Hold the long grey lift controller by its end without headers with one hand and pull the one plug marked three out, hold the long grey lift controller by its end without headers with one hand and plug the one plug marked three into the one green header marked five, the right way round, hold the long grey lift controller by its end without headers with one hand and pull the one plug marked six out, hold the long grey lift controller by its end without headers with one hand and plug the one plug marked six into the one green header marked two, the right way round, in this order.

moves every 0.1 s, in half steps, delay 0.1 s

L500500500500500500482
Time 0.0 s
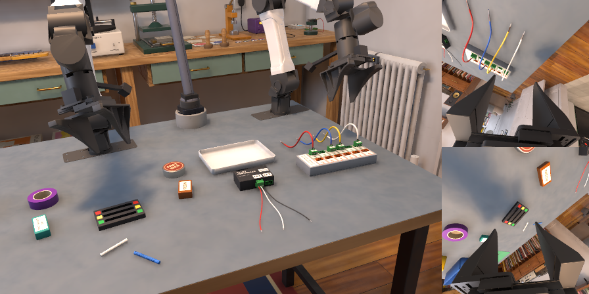C524 R440580430519591464594473481075 L579581497504585448589521541075

L494500497510498501500
L487500492524492504478
L474490470538494500500
L465474438549498495482
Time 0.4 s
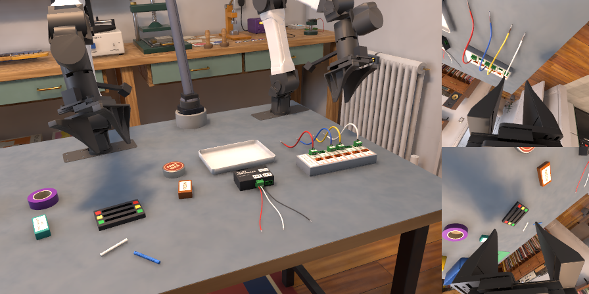C524 R440580430519591464594473481075 L577582495503588453589519542040

L458464403552504488500
L457468380551510481500
L458488376544514478500
L461514385533514479500
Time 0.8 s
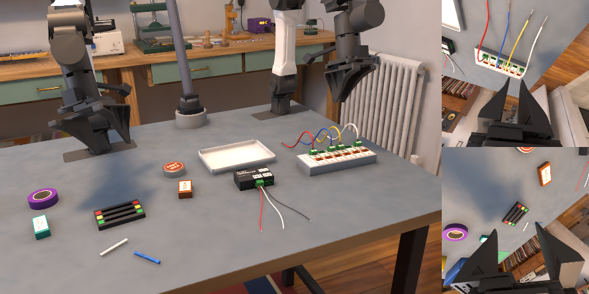C524 R440580430519591464594473481075 L569575473505595468594507535022

L472528417519510483500
L485526451504504488500
L497516481495500493500
L503504492493496495500
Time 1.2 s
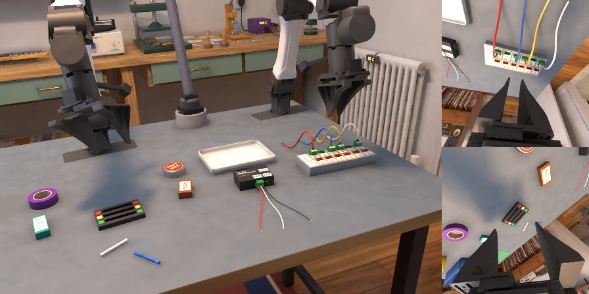C524 R440580430519591464594473481075 L564579463508596474596500528022

L505504497
hold
L506492499495496495500
hold
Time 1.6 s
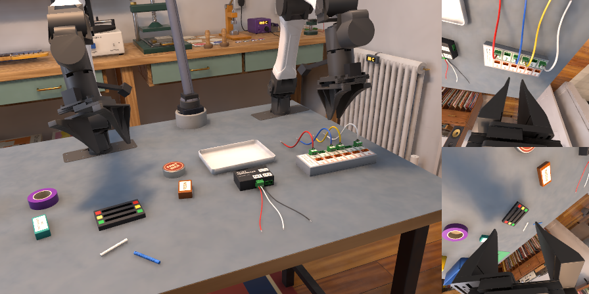C524 R440580430519591464594473481075 L564581463508596474596500529022

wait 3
L505518491501504496500
L504546484505510495500
L505572481509512495500
L507594481513514496500
L506604487515512496500
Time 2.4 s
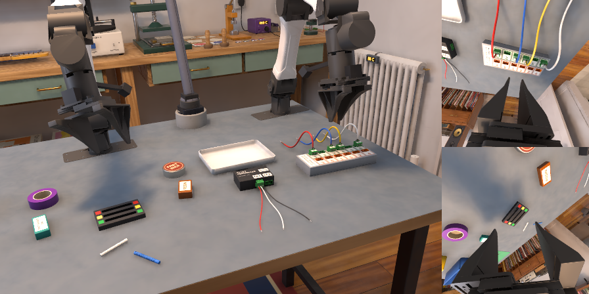C524 R440580430519591464594473481075 L565585461508596474597499526022

L503594492
L501572496507506495500
L500554500505504497500
L500540500
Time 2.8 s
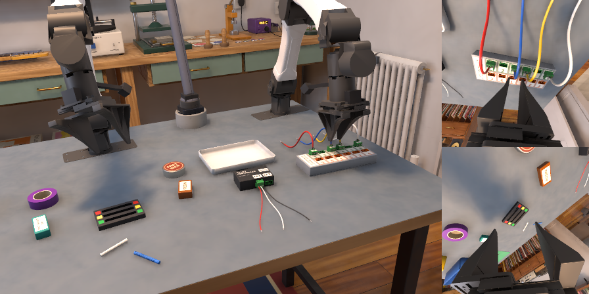C524 R440580430519591464594473481075 L564595461507598479597498524022

L499534504505504497500
hold
hold
L500522502
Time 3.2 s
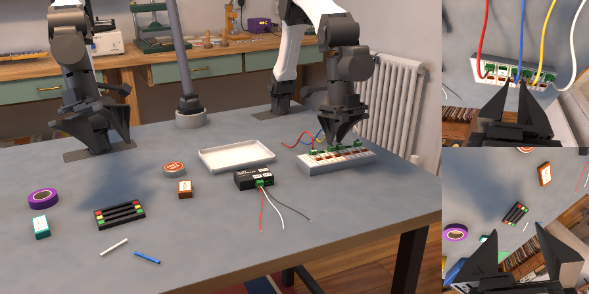C524 R440580430519591464594473481075 L564596461507598479597498524022

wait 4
L496528501505498497500
L491534503502494498500
L491540503
L493542505
L498536502
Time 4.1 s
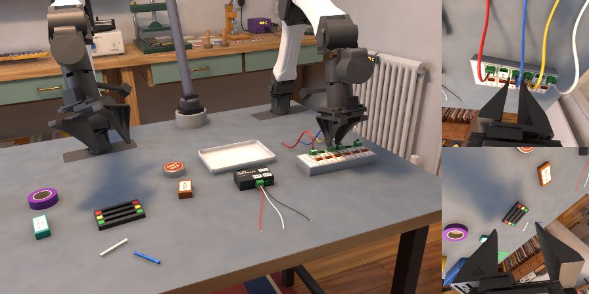C524 R440580430519591464594473481075 L563598462507598480597498524022

L500530500500496498493
L500526500
L498524500
L498524500
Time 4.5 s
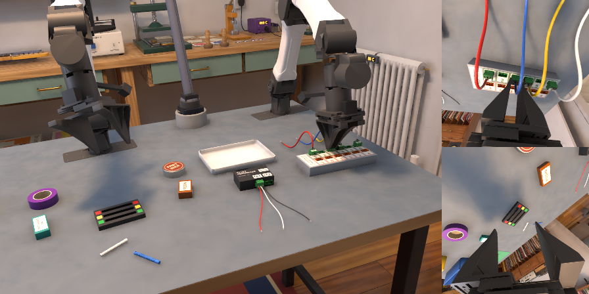C524 R440580430519591464594473481075 L563600462507598480597498525015

L498524500502498498500
L499530506504498499500
L499536510506498499500
L498538512
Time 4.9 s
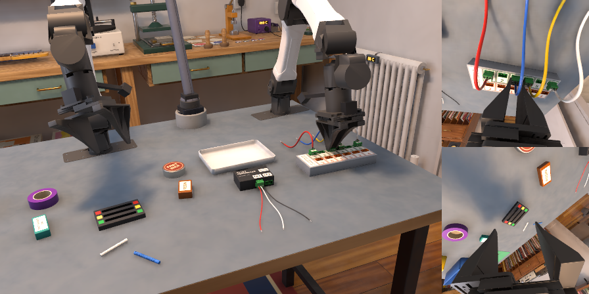C524 R440580430519591464594473481075 L563601462507598480597498525015

L496536512506498499492
L497532510506498499485
L497532508
L497530506504498499500
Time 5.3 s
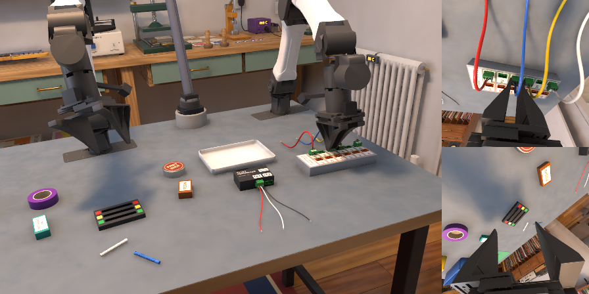C524 R440580430519591464594473481075 L563601462507598480597498526014

hold
L497528506
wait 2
R516492498490488501500 L491532505506504503500
R539486498479476503500 L489532506505510507500
R585480499471456504500 L497518506501514506500
R629476501465436503500 L505506507497518506500
R659478507462424500500 L507502507495520503500
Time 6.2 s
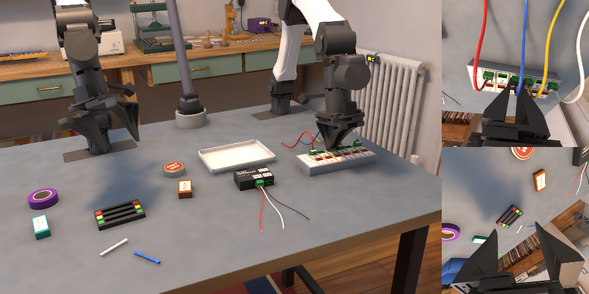C524 R450579432524589462596473499075 L564601462506598479597499523014

R674478512458418498500 L505502509495524503500
R686480516456414496500 L505502509497528504500
R694478525455410491500 L505504507497532504500
R701480536455408487500 L505504507497532504500
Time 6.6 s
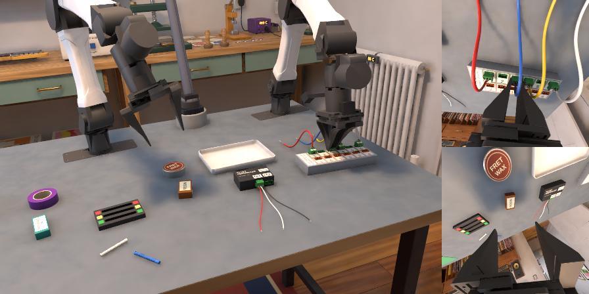C524 R475578440542583464587475543075 L564601463504598478599499514014

R704480544458404482500 L503504509497532504500
R705482549459404480500 L502504510498530502500
R706482553459404478500 L502504510498528502500
R708482553457404477500 L503504509498526502500
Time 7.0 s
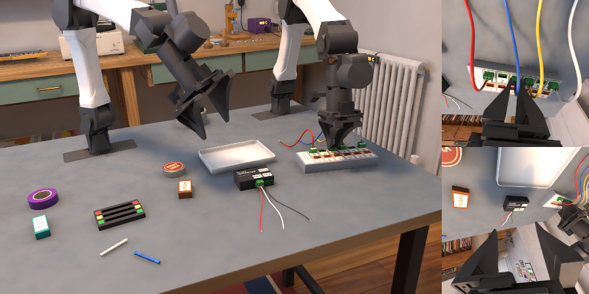C524 R502578448559576474559481579075 L565601463501597477600500503014

R708484555457404475500 L503504509
R702490556457408473500 L503504507500516502500
R688498556461414474500
R658512550467428477500
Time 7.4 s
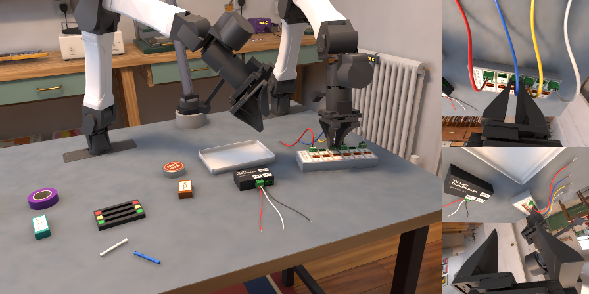C524 R529578456573567490521493598075 L565601463500597477600500497014

R625526541477444480500 L501504508
R573548527487464490500
R528566516496480499500
R504558511500490502500
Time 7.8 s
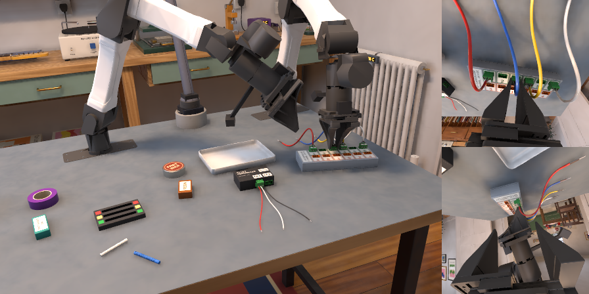C524 R541584461577564500501500600075 L565601463499597477600500496014

R497546510501494504500 L501504508500506502500
R495540509501494504500
hold
hold
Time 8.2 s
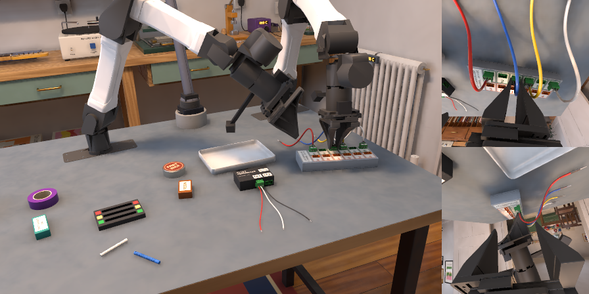C524 R541586461577564500500500600075 L565601463499597477600500496014

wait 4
R511526506503492509500
R522528499504490515500
R547530481502492514500
R564532465501494510500
R556552466500496502500
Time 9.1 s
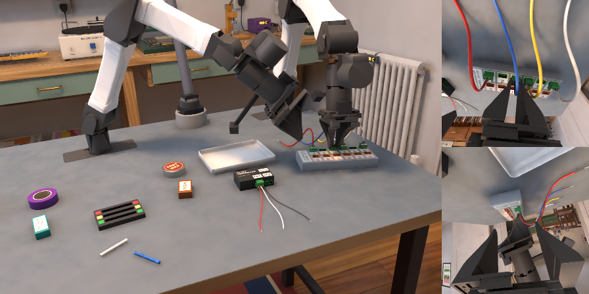C524 R546588459575566501499500600075 L565601463499597477600500496014

R534578477500498500500
R508594485
R501586492502498502500
R495570495501498504500
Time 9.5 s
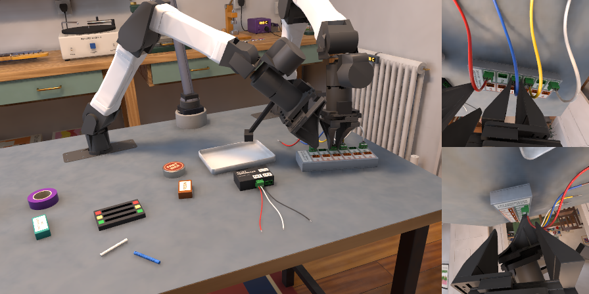C524 R551594456575566501499500600075 L565601463499597477600500496014

R495550495
hold
hold
hold
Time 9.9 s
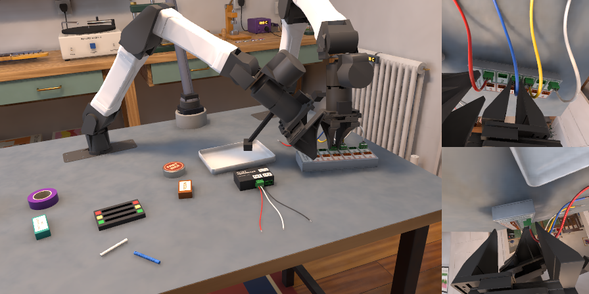C524 R551598456574567501499500600075 L565601463499597477600500496014

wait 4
R486530500504496511500
R477530503506494515500
R475530504506494517500
R477526505
